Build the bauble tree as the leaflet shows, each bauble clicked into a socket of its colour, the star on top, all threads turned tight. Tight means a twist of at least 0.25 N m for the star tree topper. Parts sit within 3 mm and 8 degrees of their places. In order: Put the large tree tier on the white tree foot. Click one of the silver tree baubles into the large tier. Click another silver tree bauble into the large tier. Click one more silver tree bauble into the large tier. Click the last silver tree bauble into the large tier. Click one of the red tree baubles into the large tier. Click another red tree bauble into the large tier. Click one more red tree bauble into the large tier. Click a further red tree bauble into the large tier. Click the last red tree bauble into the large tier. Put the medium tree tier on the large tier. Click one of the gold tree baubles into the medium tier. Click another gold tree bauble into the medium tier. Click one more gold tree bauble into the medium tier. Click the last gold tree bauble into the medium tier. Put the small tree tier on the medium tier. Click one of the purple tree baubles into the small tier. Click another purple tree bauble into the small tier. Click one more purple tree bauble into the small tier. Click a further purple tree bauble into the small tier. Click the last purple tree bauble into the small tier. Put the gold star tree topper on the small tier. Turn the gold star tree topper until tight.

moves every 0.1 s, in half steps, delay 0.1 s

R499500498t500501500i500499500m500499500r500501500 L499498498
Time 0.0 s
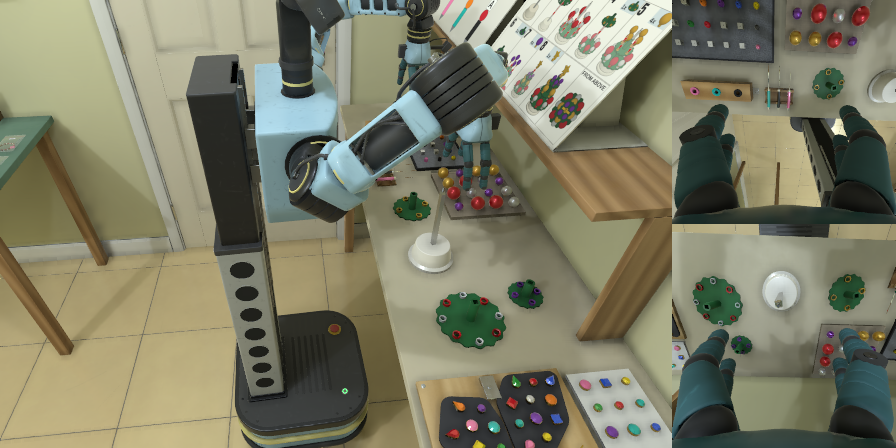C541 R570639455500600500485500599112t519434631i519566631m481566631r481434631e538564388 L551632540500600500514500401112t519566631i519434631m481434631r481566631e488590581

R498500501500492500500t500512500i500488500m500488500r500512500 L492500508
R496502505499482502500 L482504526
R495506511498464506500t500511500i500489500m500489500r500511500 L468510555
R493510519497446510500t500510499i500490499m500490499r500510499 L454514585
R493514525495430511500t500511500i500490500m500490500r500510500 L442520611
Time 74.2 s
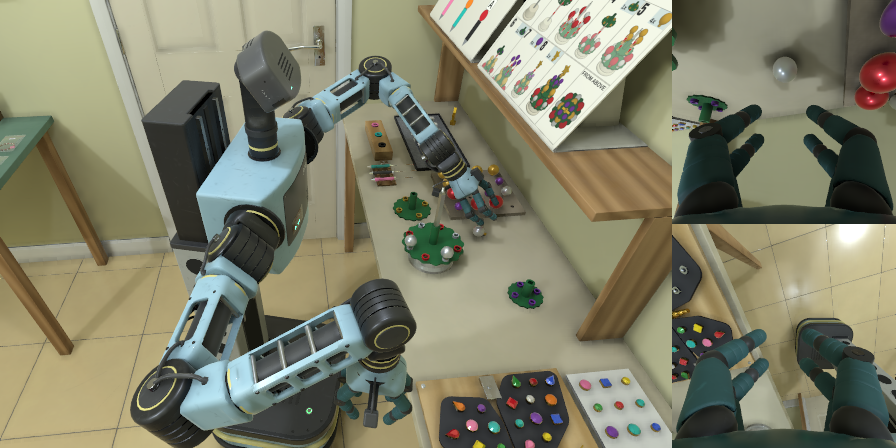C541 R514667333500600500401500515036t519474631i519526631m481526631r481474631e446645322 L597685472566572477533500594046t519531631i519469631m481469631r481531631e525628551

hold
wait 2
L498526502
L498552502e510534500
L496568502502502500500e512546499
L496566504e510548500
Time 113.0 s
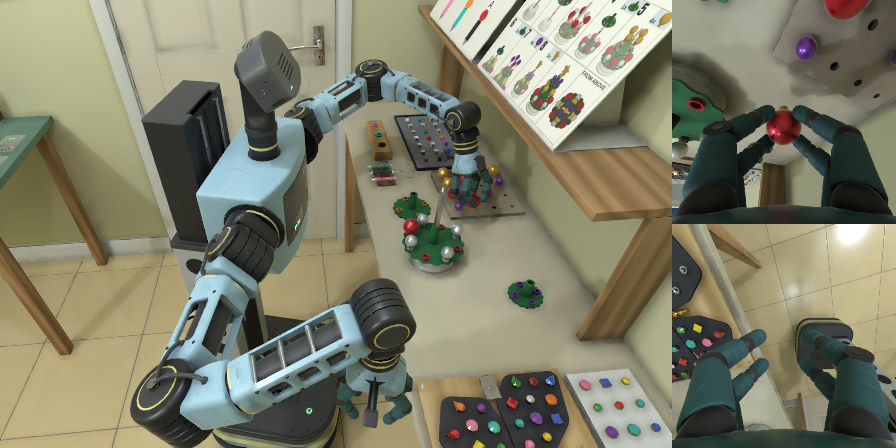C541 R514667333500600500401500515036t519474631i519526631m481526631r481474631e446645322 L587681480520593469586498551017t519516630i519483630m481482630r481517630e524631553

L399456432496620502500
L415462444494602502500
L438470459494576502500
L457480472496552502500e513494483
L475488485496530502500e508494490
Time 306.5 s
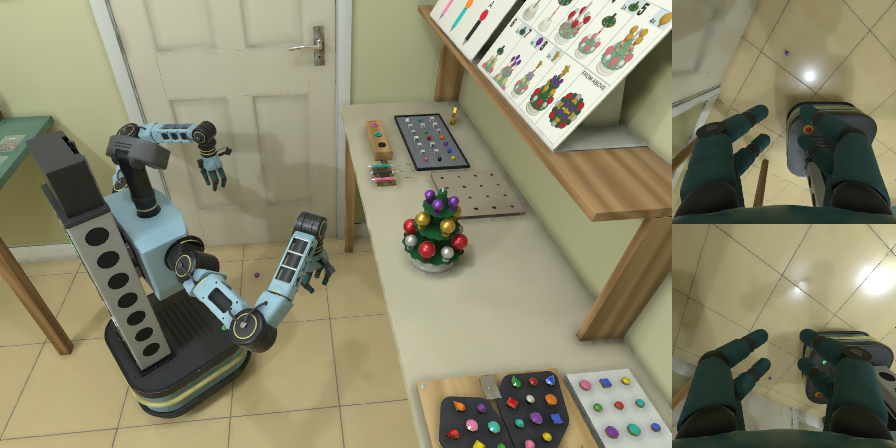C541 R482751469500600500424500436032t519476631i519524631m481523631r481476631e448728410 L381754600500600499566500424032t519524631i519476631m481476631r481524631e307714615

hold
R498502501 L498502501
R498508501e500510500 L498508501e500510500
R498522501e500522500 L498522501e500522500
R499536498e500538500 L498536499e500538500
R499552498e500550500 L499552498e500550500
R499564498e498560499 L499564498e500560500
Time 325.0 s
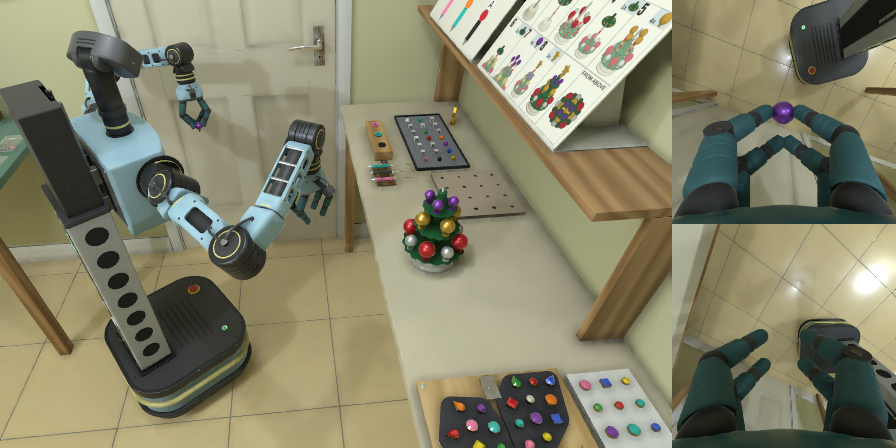C541 R482682469500600500424500436032t519476631i519524631m481523631r481476631e448662410 L380682590509598481410500457019t519516631i519481631m481494627r481506627e301647613

R500440500e501440502 L498440501e500440500
R498438499e500440500 L498440501e500440500
R498440499e500440500 L498440499e500442500
R498442499e500442500 L498442499e502442499
R498442499e501444502 L498444499e502444499
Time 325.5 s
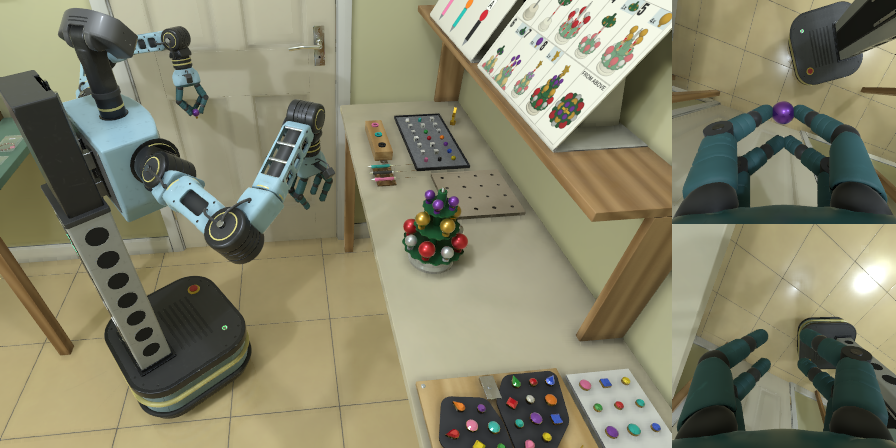C541 R483671469500600500424500436032t519476631i519524631m481523631r481476631e449650410 L380671590509598481410500457019t519516631i519481631m481494627r481506627e301635613

R498446501e500446500 L498448499e502446499
R498446501e501446502 L498446499e502448501
R498444501e500444500 L498444499e502444501
R498440499e500440500 L498440501e502442501
R498440499e500440500 L498442501e500440500
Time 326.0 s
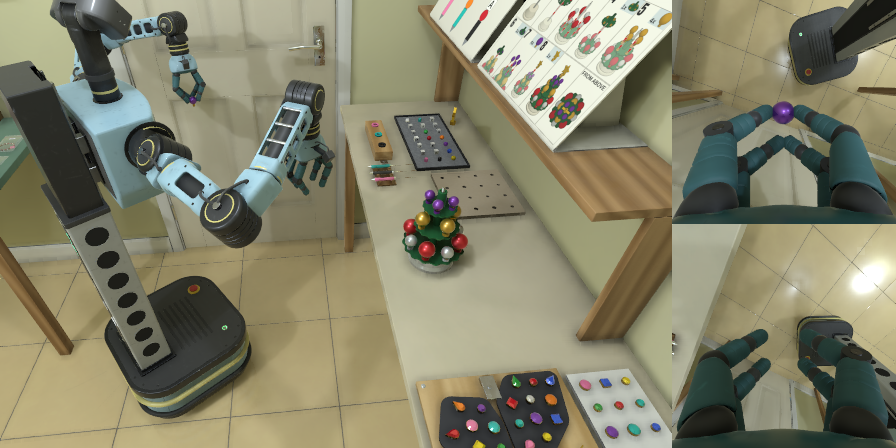C541 R483660470500600500424500436032t519476631i519524631m481523631r481476631e449639410 L380660590509598481410500457019t519516631i519481631m481494627r481506627e301624613

R498448499e498444499 L498450501e500442500
R498462499e498454499 L498462499e498452501
hold
hold
hold
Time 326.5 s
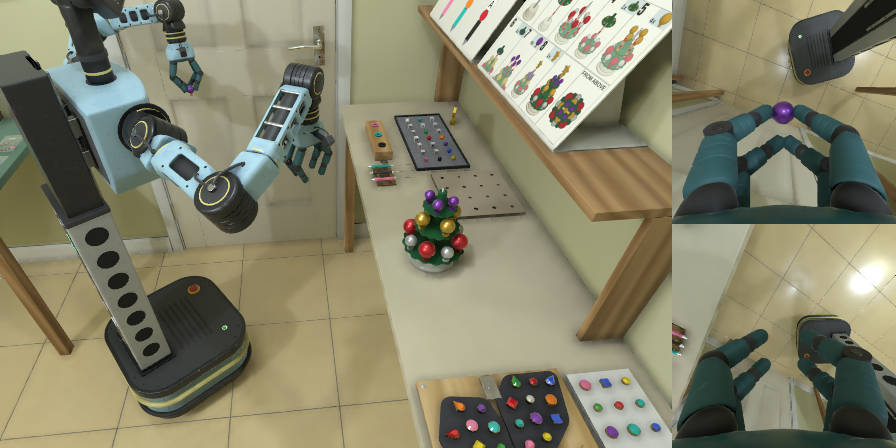C541 R482651469500600500424500436032t519476631i519524631m481523631r481476631e448629410 L380651590509598481410500457019t519516631i519481631m481494627r481506627e301614613

R500496500
hold
hold
R498498499
B502499498
B507496492
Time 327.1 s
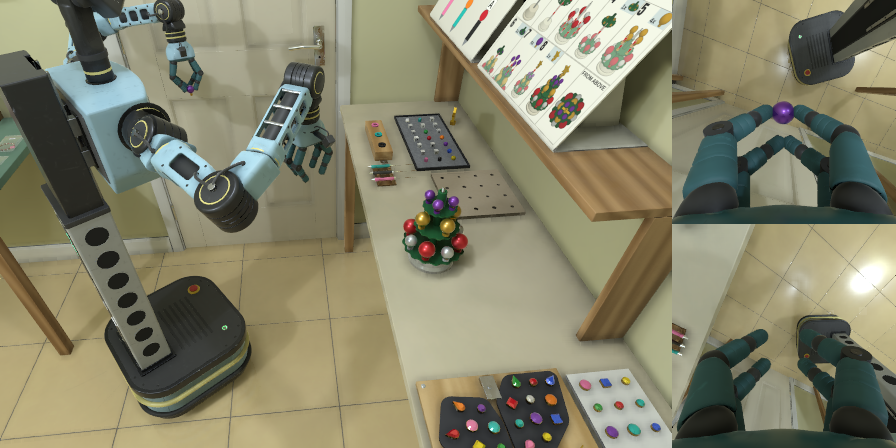C541 R483651469500600500424500436032t519476631i519524631m481523631r481476631e448628410 L380651590509598481410500457019t519516631i519481631m481494627r481506627e301614613

B514491483
B522486473
B530481464
B537477456
B542472448
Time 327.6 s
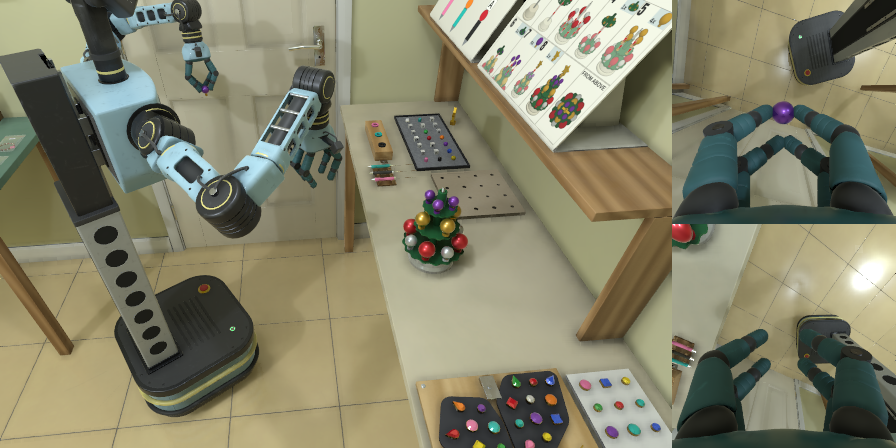C541 R490650462500600500419500441032t519476631i519524631m481523631r481476631e452628404 L396651589508598480407500463019t519516631i519481631m481494627r481506627e319614618

B547468441
B552465435
B556463431
B559460427
B560458425
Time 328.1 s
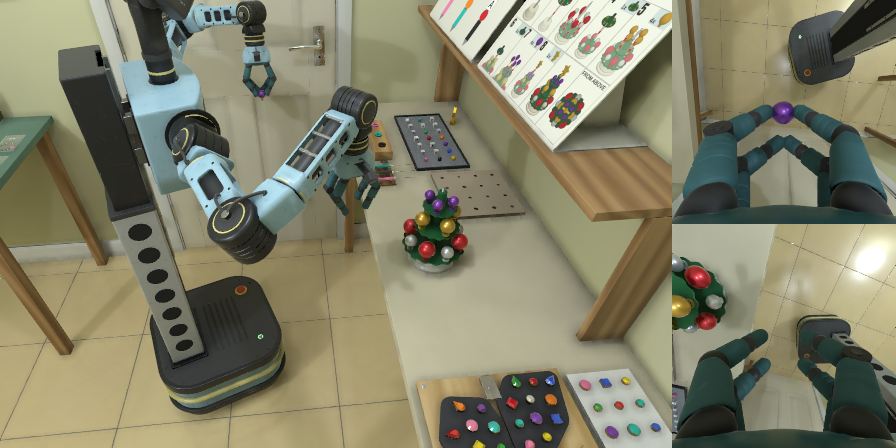C541 R510651435500600500408500460032t519476631i519524631m481523631r481476631e460628387 L445651579503598479401500484019t519516631i519481631m481494627r481506627e376614624

B561458423
B561458423
B561459424
B559460427
L499498499 B556462431
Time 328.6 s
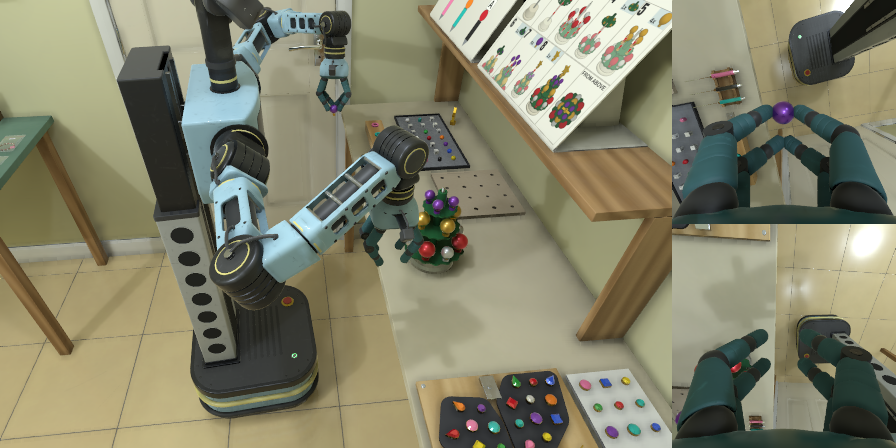C541 R525651400500600500401500483032t519476631i519524631m481523631r481476631e465629363 L497651556498598479400500508019t519516631i519481631m481494627r481506627e448614614

B552465436
B547469442
B541472448
B535476456
B529481464
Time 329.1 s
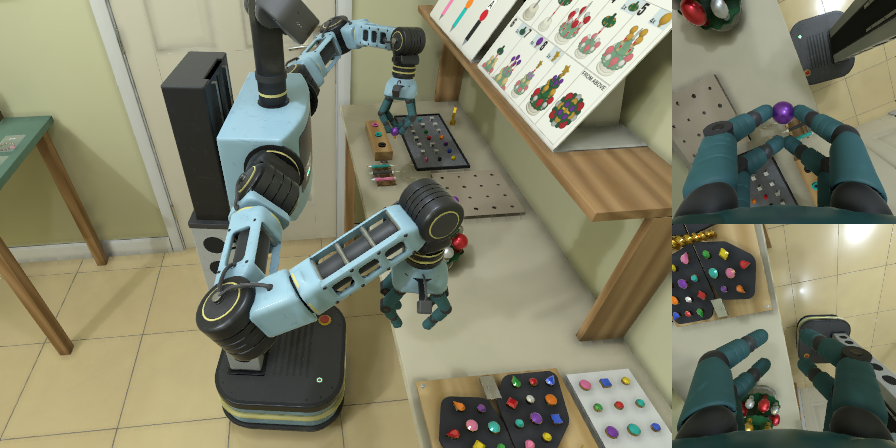C541 R531651361500600500400500508032t519476631i519524631m481523631r481476631e464629343 L543651519493598480406500533019t519516631i519481631m481494627r481506627e503614591

B522487473
B515492483
B507496492
hold
hold
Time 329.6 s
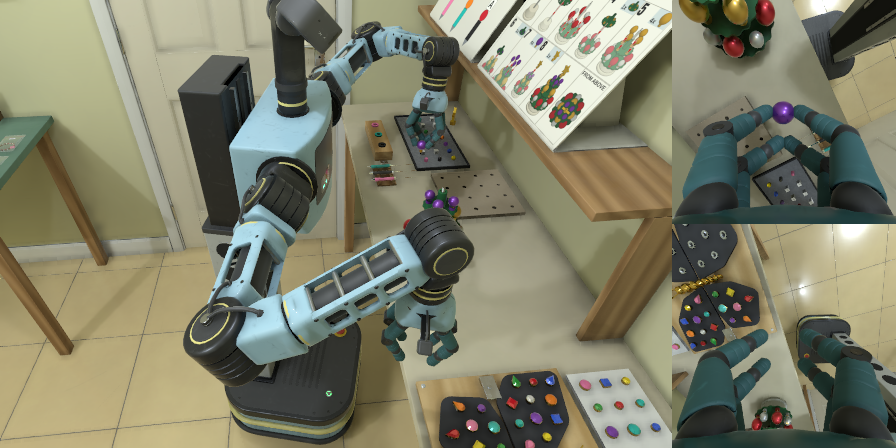C541 R531651348500600500401500517032t519476631i519524631m481523631r481476631e463629335 L556651504491598481409500541019t519516631i519481631m481494627r481506627e523614579

hold
hold
hold
hold
hold
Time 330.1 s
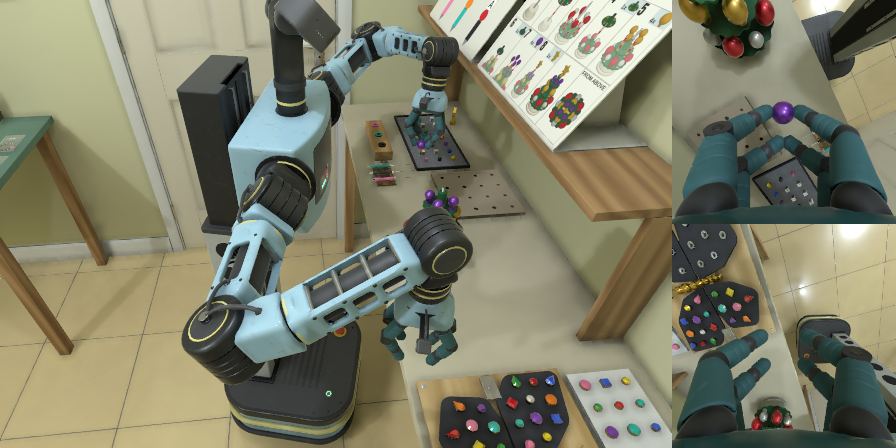C541 R531651348500600500401500517032t519476631i519524631m481523631r481476631e463629335 L556651504491598481409500541019t519516631i519481631m481494627r481506627e523613579

L502498481497500501500
L508496458495500502500
L517492420491500505500
L523488392487500505500
L529486364484500506500e583462419
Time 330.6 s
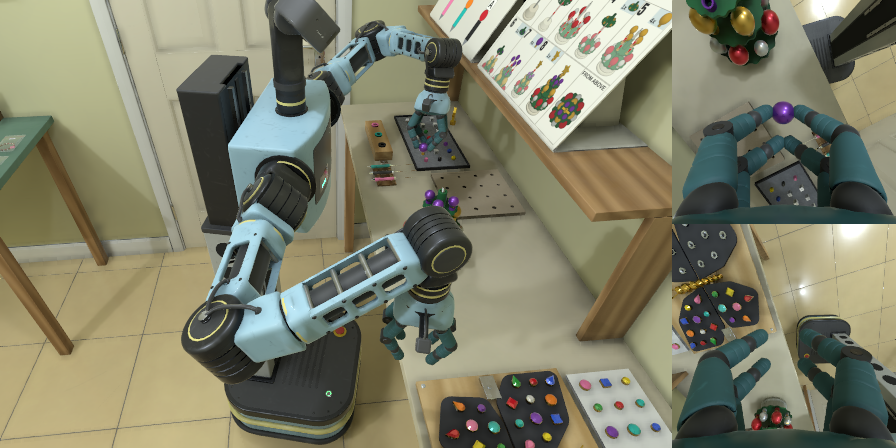C541 R531651348500600500401500517032t519476631i519524631m481523631r481476631e463629335 L557650498490597479409500541019t519517631i519482631m481494627r481506627e527612576

L530486351482500505500e582462406
L529488359482500505500
L524490379485500504500
L516490411488500503500
L512492440490500502500
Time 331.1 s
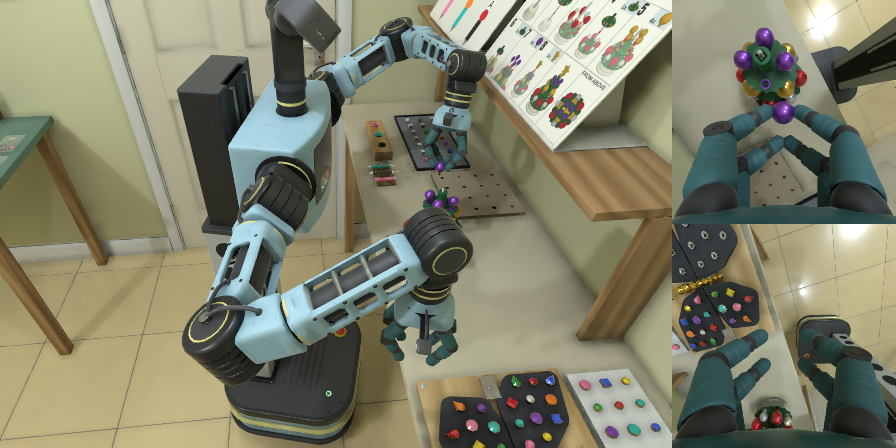C541 R531651348500600500401500517032t519476631i519524631m481523631r481476631e463629335 L563648471485594470409499541019t519517631i519482631m481494627r481506627e542605558

L506496468
L501498487
hold
hold
L499498502498500499500
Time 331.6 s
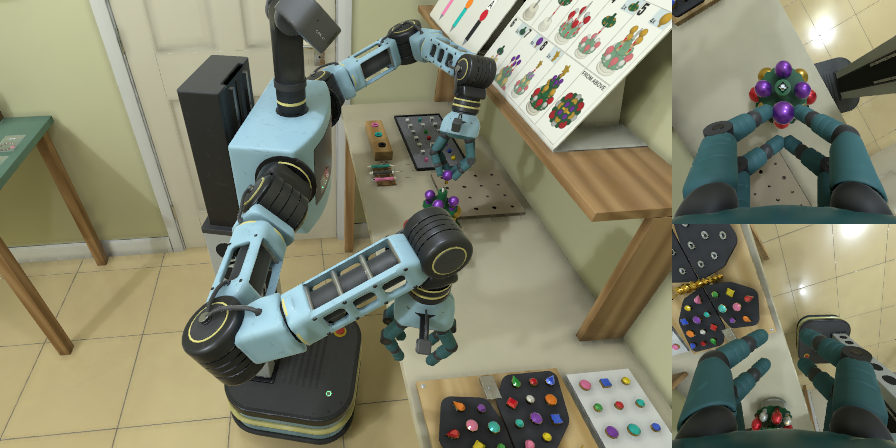C541 R531651348500600500401500517032t519476631i519524631m481523631r481476631e463629335 L565647463484593467409499542019t519517631i519482631m481494627r481506627e546604553

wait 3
L497500503
hold
L497510501
L500530500
L500544500
L500548500
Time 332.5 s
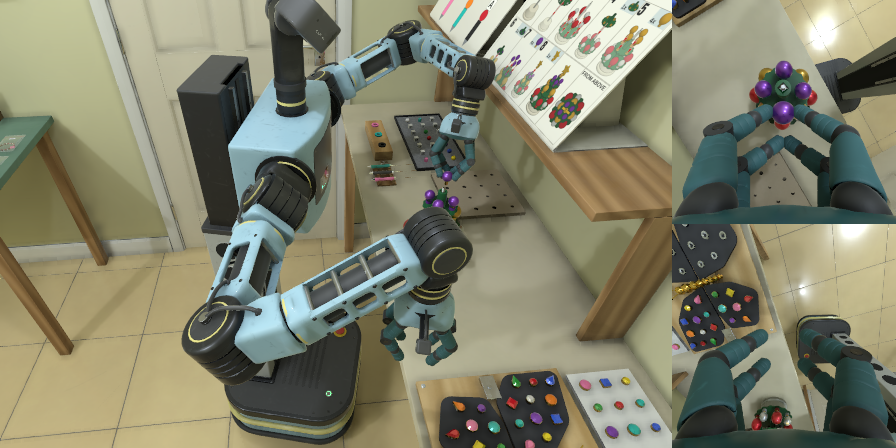C541 R531651348500600500401500517032t519476631i519524631m481523631r481476631e463629335 L565648463484593466409500541019t519517631i519482631m481494627r481506627e546605553

L498542499e504512502
L497534501e502506501
L497526501
L499518502
L499512502
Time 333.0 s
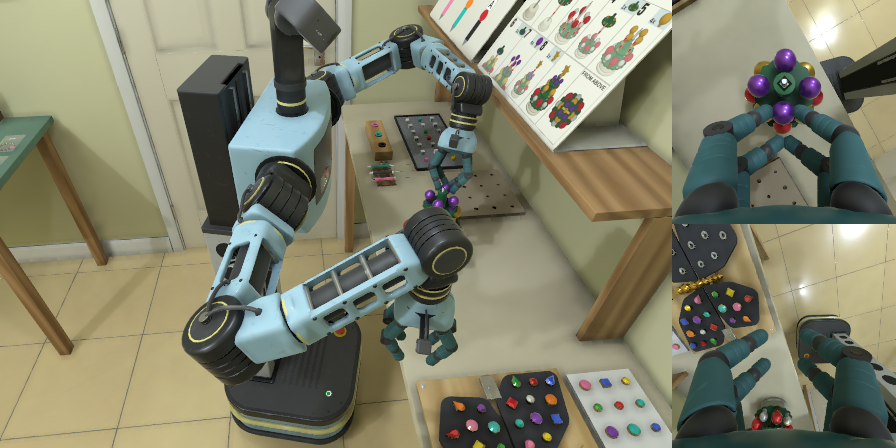C541 R531651348500600500401500517032t519476631i519524631m481523631r481476631e463629335 L565656462484593466409500542019t519517632i519482631m481494627r481506627e547608553

hold
hold
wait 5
Lt500480491i500531484m500516491r500484491
Lt500474487i500539476m500524484r500475484
Lt500473486i500540475m500525483r500475483
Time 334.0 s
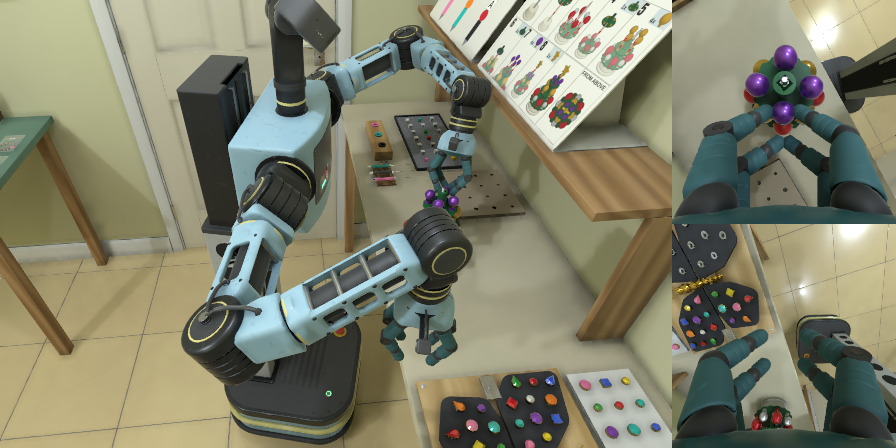C541 R531651348500600500401500517032t519476631i519524631m481523631r481476631e463629335 L565658462484593465409500542018t519516631i519482631m481494627r481506627e547608553

hold
Li500540474
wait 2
L497502503
Li500541473m500525482r500475482
L497508503
L495514502
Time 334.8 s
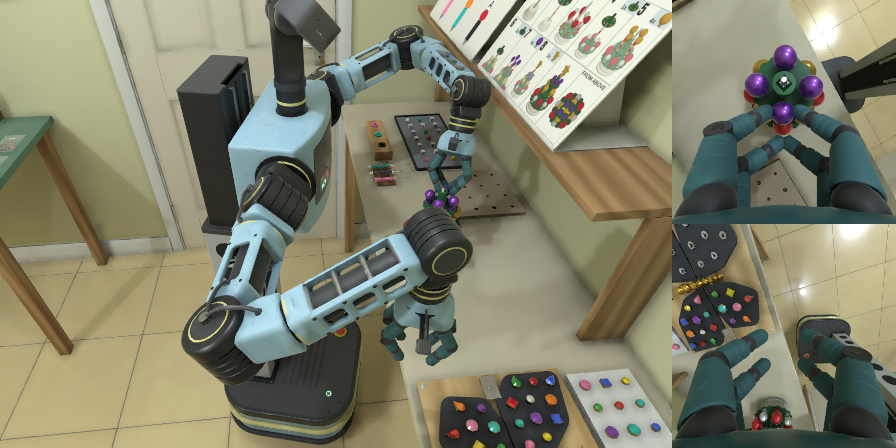C541 R531651348500600500401500517032t519476631i519524631m481523631r481476631e463629335 L565658462484593465409500542018t519516631i519482631m481495627r481505627e547608553

L496518500
L496522500
L496522500t499473486i500542472m500526481r500474481
L496518500t499472484i500542473
L497508501t499471484m500527480r500473480
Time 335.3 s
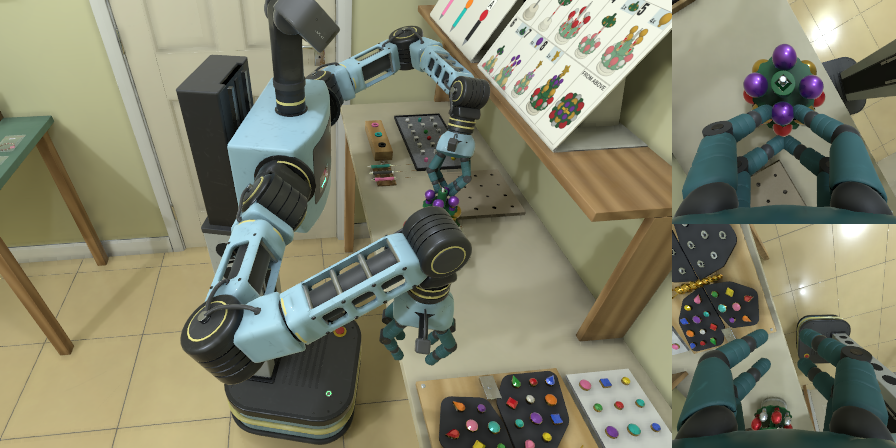C541 R530651348500600500401500517032t519476631i519524631m481523631r481476631e463628335 L564659462485592464409501541017t519515631i519482631m481495627r481505627e547609554

L498498504i500543472
L498492504
R499498502 L498488504
hold
hold
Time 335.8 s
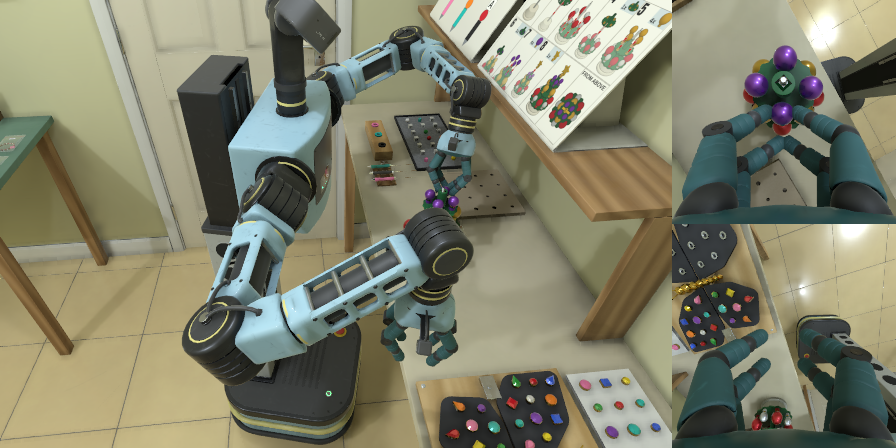C541 R531651347500600500401500517032t519476631i519524631m481523631r481476631e463629335 L565658462484593465409500541017t518515630i519481631m481495627r481505627e547609554

hold
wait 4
L498500504t500485493i500525489m500515491r500485491
L498502504t500501500i500501500m500499500r500499500
L498506504t500502500i500498500m500498500r500502500
Lt500504500i500496500m500496500r500504500
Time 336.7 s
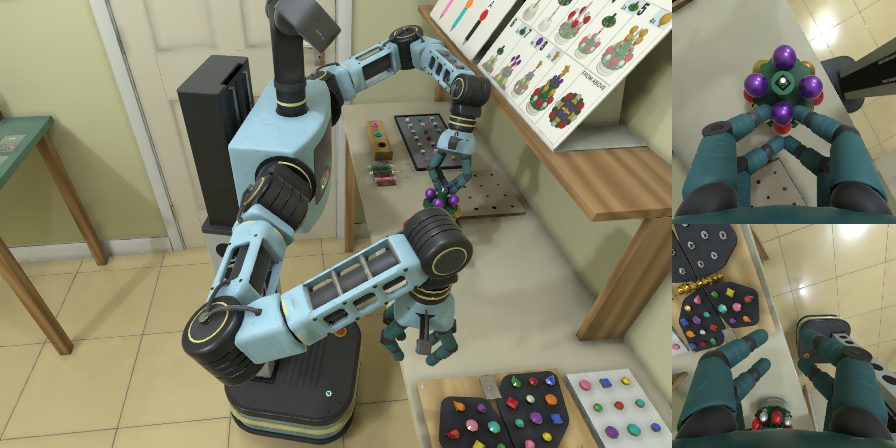C541 R531651348500600500401500517032t519476631i519524631m481523631r481476631e463629335 L564658462485593466409500541019t518516630i519480631m481494627r481505627e547608553

L499506502t500507500i500493499m500490501r500511501
L497498501t500508500i500493499m500487502r500513502
L497480501t500505501i500497500m500487503r500513503
L497462507500494500500i500502500r500509502
L499464532507468499500m500494502r500506502
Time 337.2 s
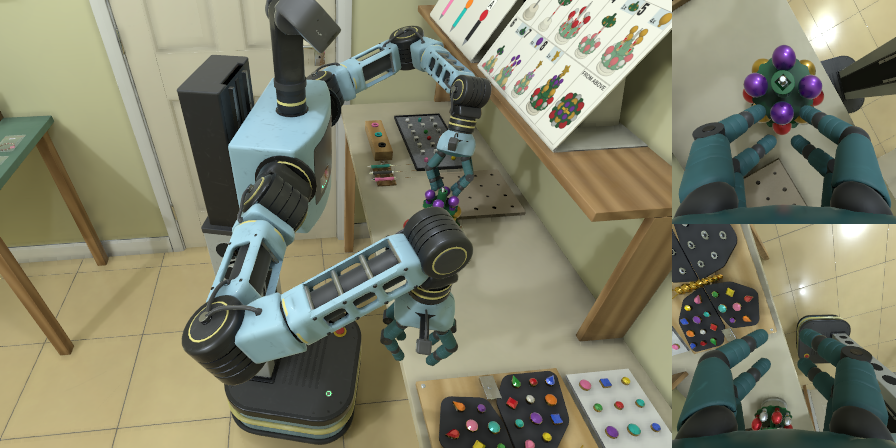C541 R531651348500600500401500517032t519476631i519524631m481523631r481476631e463629335 L564658462484593466409500542035t518524631i519473631m481482629r481518629e547608553

L497478565515436496500e459474547
L495500592521404497500e443474562
L496516606525386498500e440480565
L498526611525376503500r500501500e446490557
L499532609525374507500e454498547
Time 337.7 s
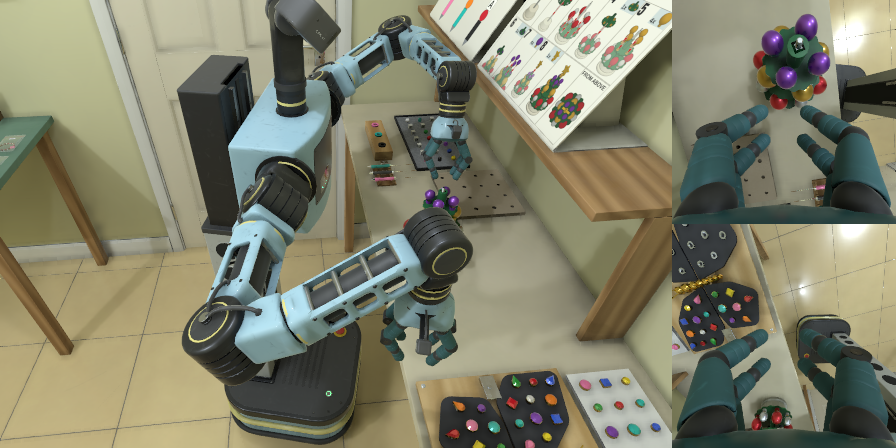C541 R531651348500600500401500517032t519476631i519524631m481523631r481476631e463629335 L565655474500596471400500499032t518524631i519476631m481476631r481523631e539604562

L500534607523372513500e459504541
L500536606520372514500e465508534
L501534604517370516500e467514533
L500534601513370515500e467520533
L500532597509370515500e467526533
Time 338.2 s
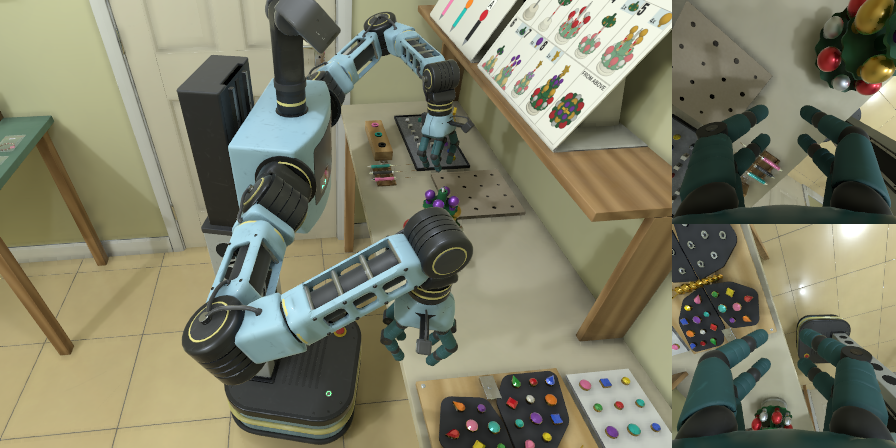C541 R531651348500600500401500517032t519476631i519524631m481523631r481476631e463629335 L565661496509599491438499422032t518524631i519476631m481476631r481524631e530605571

L501532595506370516500e465530534
L503532591502370514500e463536534
L503532591500368513500e458540534
L502532589500368511500e454544534
L502532587498368510500
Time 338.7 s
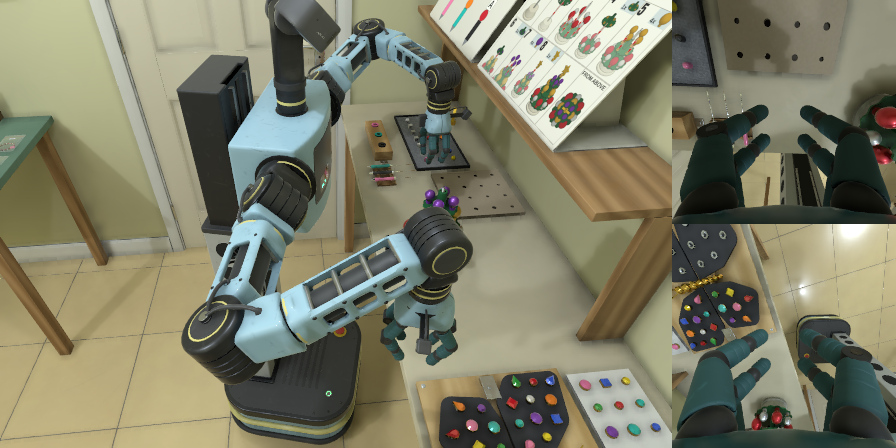C541 R531651348500600500401500517032t519476631i519524631m481523631r481476631e463628335 L566668515502600499523499403032t518524631i519476631m481476631r481524631e522612579

L505530586496370509500
L507530587495370506500
L509530587495370506500
L509530587494368504500
L512528589493368501500
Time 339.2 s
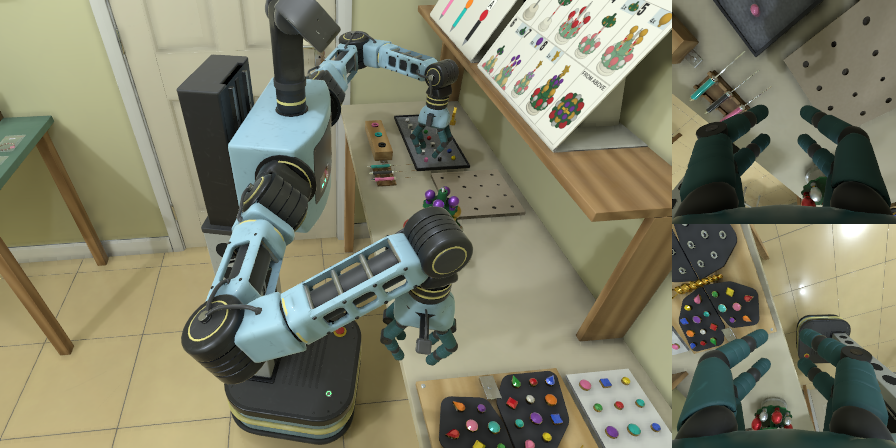C541 R531651348500600500401500517032t519476631i519524631m481523631r481476631e463628335 L567673530498600496587499451032t518524631i519476631m481476631r481524631e511622585

L516528591493368501500
L521526595492370499500
L523526598491370496500e449536505
L530524604490370493500e453538503
L536524609490370489500
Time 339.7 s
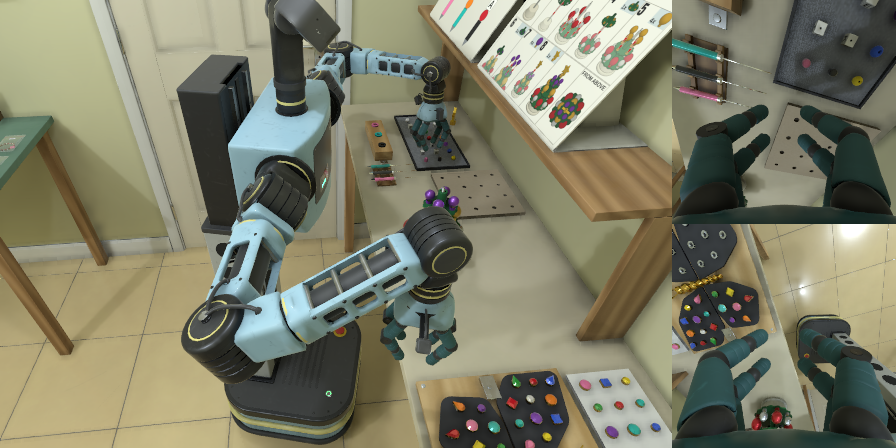C541 R531651348500600500401500517032t519476631i519524631m481523631r481476631e463628335 L571679550505599490588500547032t518524631i519476631m481476631r481524631e499631588

L544522617491370485500
L552522627491372481500
L560518635496374476500e485512500
L567516642498376471500e500504500
L572510647505382469500e515492500
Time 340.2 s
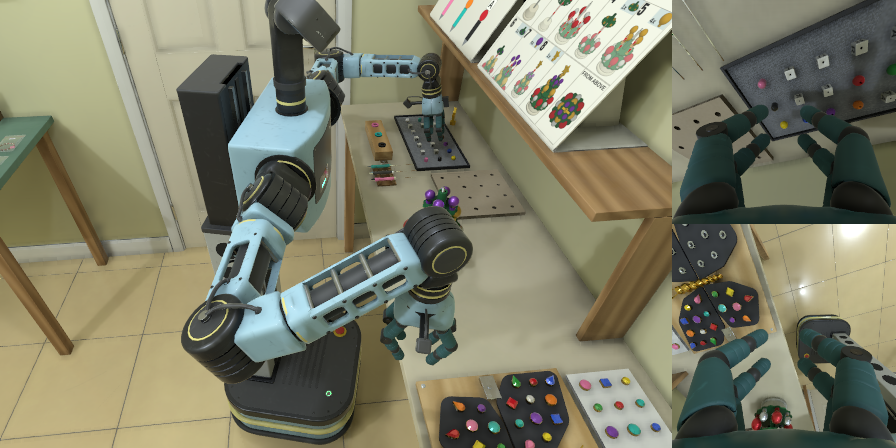C541 R531651348500600500401500517032t519476631i519524631m481523631r481476631e463628335 L581684573523597495518501598032t518524631i519476631m481476631r481524631e493635588

L575506648510388467500e533478500
L575502648515394467500e551464499
L577496649519400467500
L575490648525406470500
L574484646528412473500
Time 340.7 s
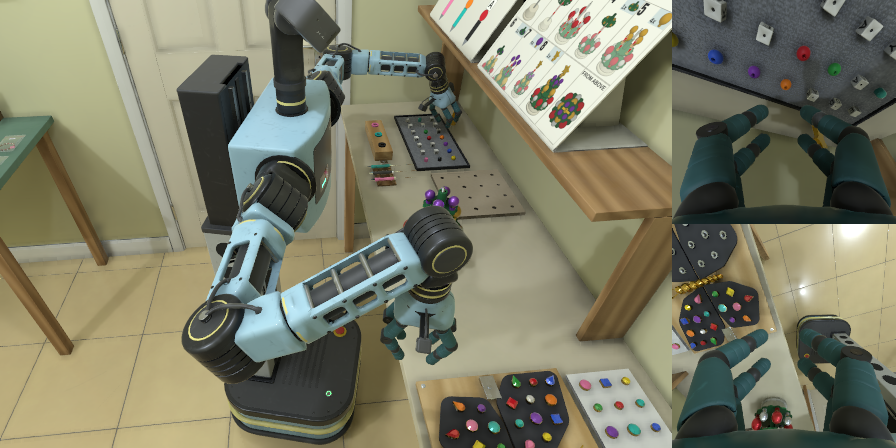C541 R531651348500600500401500517032t519476631i519524631m481523631r481476631e463628335 L596686604536590524444500583032t518524631i519476631m481476631r481524631e500631588

L566480631528424477500e612466465
L555478611525438483500e604480459
L539480579521454488500e585494462
L524484553517470492500e562498469
L514492528511482496500e539496476
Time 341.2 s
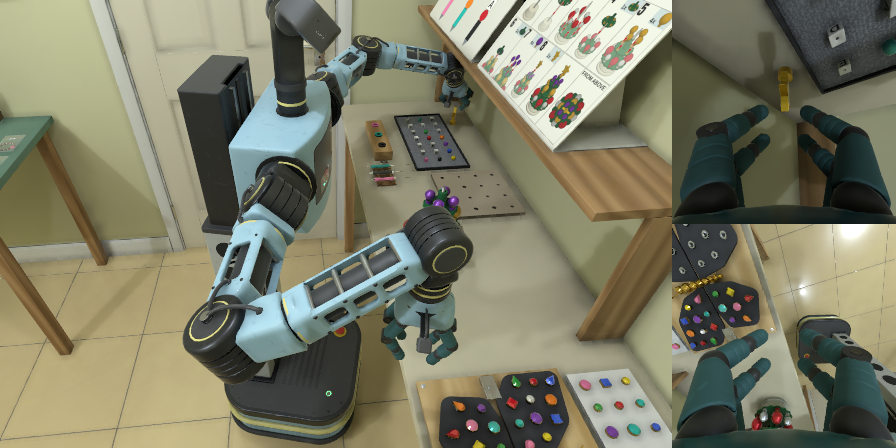C541 R531651348500600500401500517032t519476631i519524631m481523631r481476631e463629335 L609683629527580554411501545032t518524631i519476631m481476631r481524631e520624582

Le524498487
L503496503
hold
hold
L498498499
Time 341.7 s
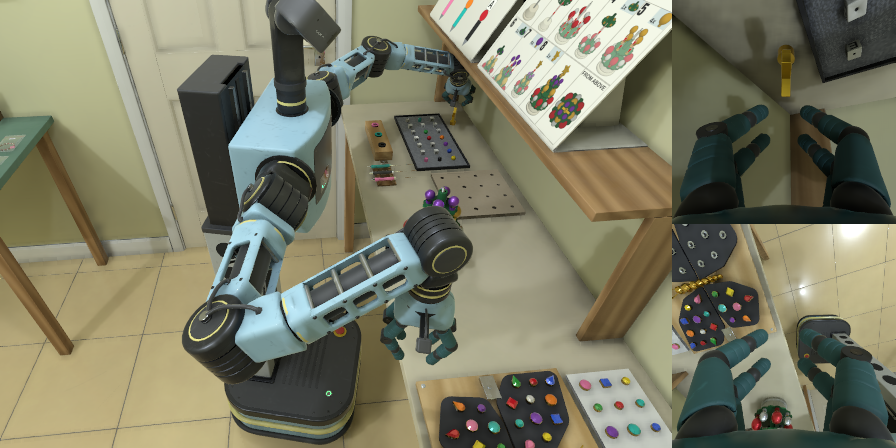C541 R531651348500600500401500517032t519476631i519524631m481523631r481476631e463629335 L611682633524577560407500537032t518524631i519476631m481476631r481524631e525624579

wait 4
L496498498
hold
hold
hold
L495516498
L493534497500502500500
L493548497
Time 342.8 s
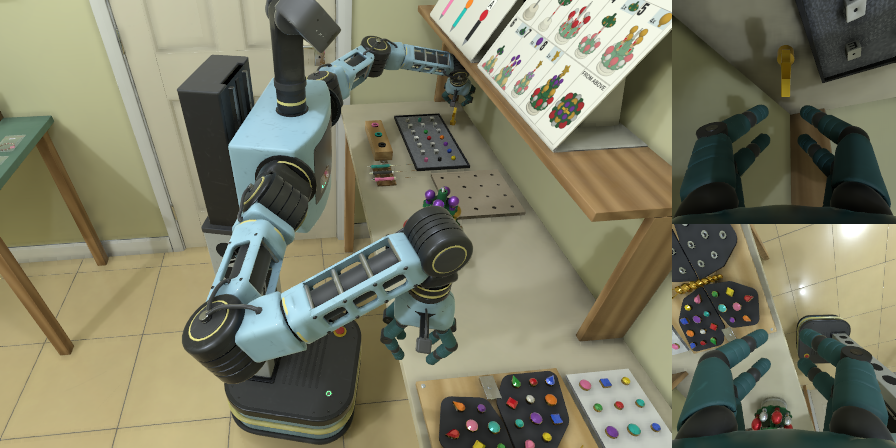C541 R531651348500600500401500517032t519476631i519524631m481523631r481476631e463629335 L610682633524577560407500537032t518524631i519476631m481476631r481524631e525624579

L495548498
L496538498
L496528498
L496518498
L496510498
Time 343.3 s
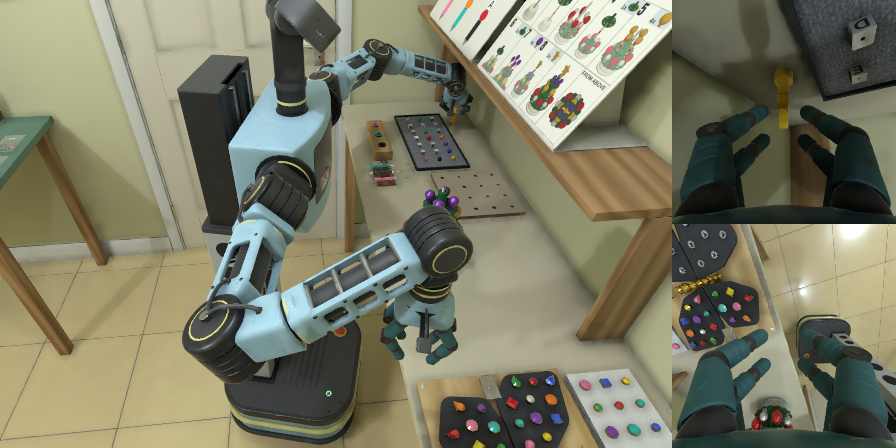C541 R531651348500600500401500517032t519476631i519524631m481523631r481476631e463629335 L610691633525577559408500538032t518524631i519476631m481476631r481524631e526626579

hold
L498502499
hold
hold
hold
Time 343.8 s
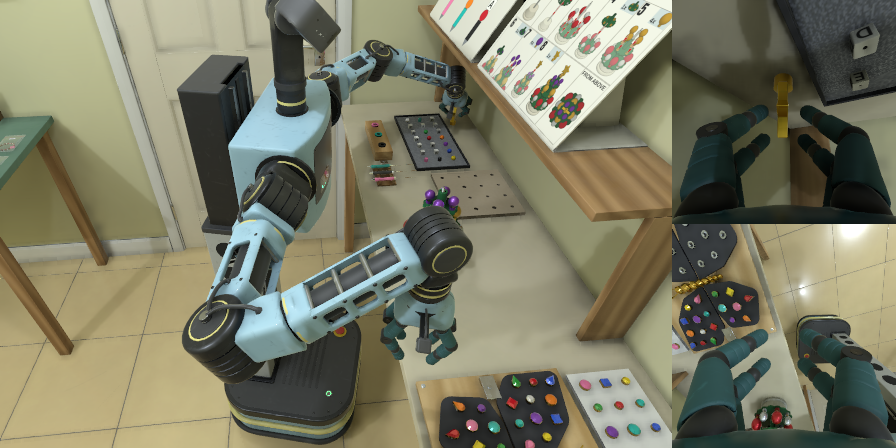C541 R531651348500600500401500517032t519476631i519524631m481523631r481476631e463629335 L610692633525577559408500538032t518524631i519476631m481476631r481524631e526627578

Lt500493500i500506500m500506500r500494500
L498500499t500487500i500512500m500512500r500488500
Li500512500m500512500r500488500
L498498499t500495498i500507498m500507498r500493498
Lt500487494i500520491m500520491r500480491
L496494498t500495498i500507497m500507497r500493497
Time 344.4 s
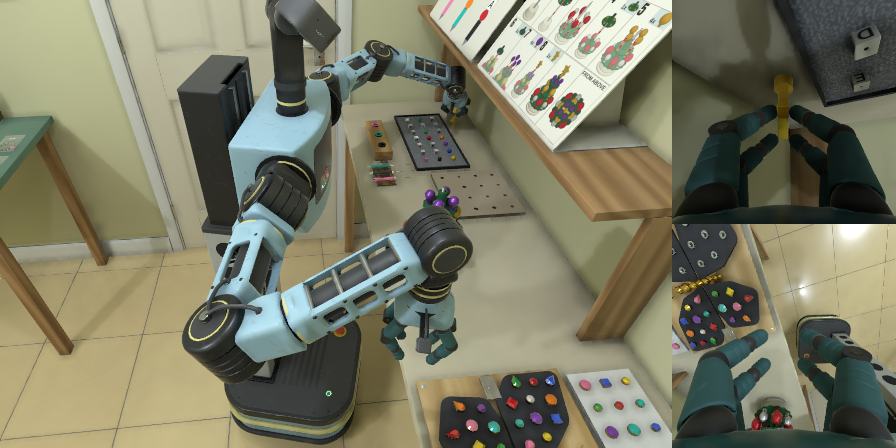C541 R531651348500600500401500517032t519476631i519524631m481523631r481476631e463629335 L610693633525577559408500538010t518513631i519487631m481487631r481513631e526627578

L496478494500502500500t500487495i500517492m500517492r500483492
L493462481500506500500t500479490i500529483m500525485r500476485
L486450450502516501500t500475486i500535476m500530479r500470479
L475446414503526499500t500478487i500533478m500527481r500473481
L469446380503536497500t501481489i500530481m500524484r500476484
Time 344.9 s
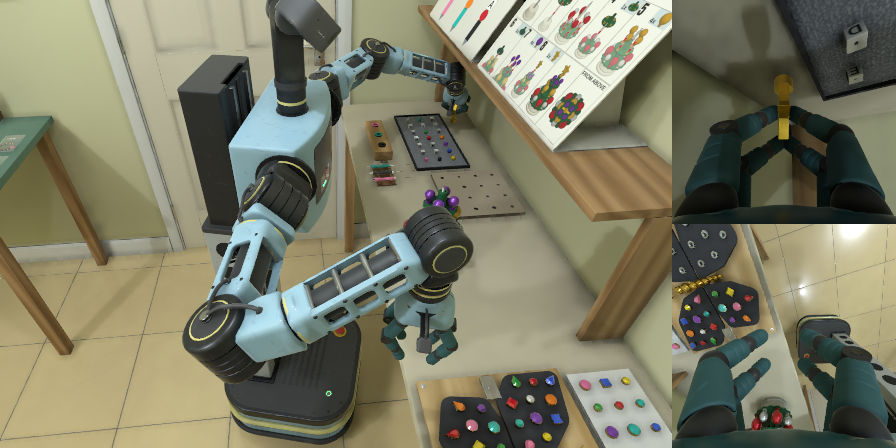C541 R531651348500600500401500517032t519476631i519524631m481523631r481476631e463629335 L609688630526577559409500541003t518509630i519490629m481495628r481505627e522625581

L465448359502542496500t501483491i500527484m500521487r500479487
L463450349501546498500t500484492i500526485m500520488r500480488
L461454344500546500500i500525486m500519488r500481489
L461456344499548502500t500485493i500524487m500518489
L461458344497548501500m500518490r500482490
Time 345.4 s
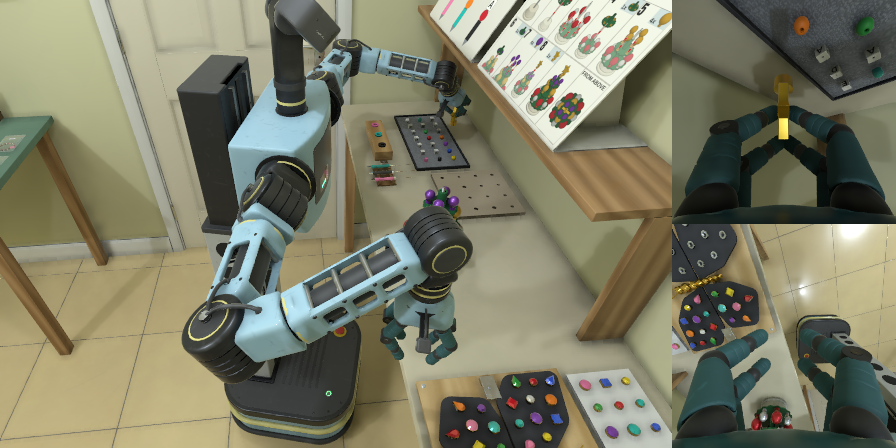C541 R531651348500600500401500517032t519476631i519524631m481523631r481476631e463628335 L603678603543575550424500565004t518509629i519489629m481495628r481505628e504628587

L461456344497548503500t500486493i500523488m500517490r500483490
L461456344496548505500m500516491r500484491
L461456344495548506500t500487494i500522489
L461456344496548509500i500521490m500515492r500485492
L461454344496550509500i500521489
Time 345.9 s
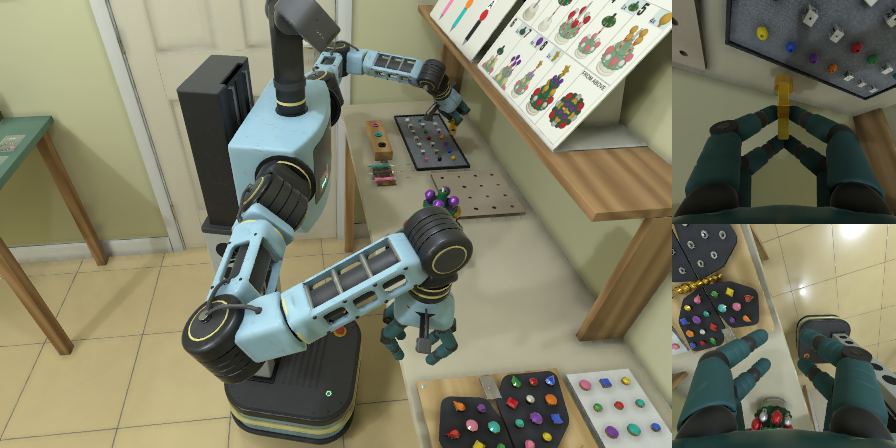C541 R531651348500600500401500517032t519476631i519524631m481523631r481476631e463628335 L596669572555576533448500586004t518509630i519489630m481495628r481506628e497630588

L461454344496552509500
L460452346496552509500t500488495i500520490r500486493
L460452346496554509500m500514493
L459452348498558510500
L459454348499560508500t500489495i500519491m500513493r500487493
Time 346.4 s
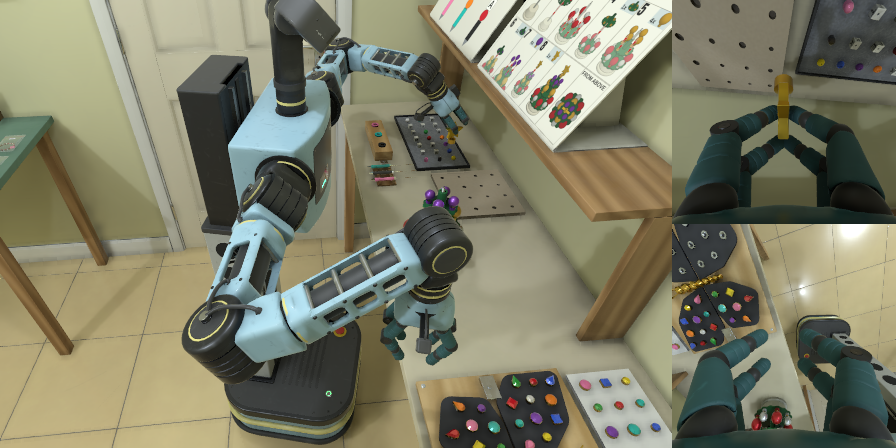C541 R531651348500600500401500517032t519476631i519524631m481523631r481476631e463628335 L588660540559580512480500598004t518510630i519489630m481495628r481506628e503627588

L458454347499562506500i500518492m500512494r500488494e565460477
L458454347499564506500t500490495i500517492m500511494r500489494e570450472
L455452348498568504500t500490496i500516493m500510495r500490495
L455454348499570502500t500491496
L452454349498572499500
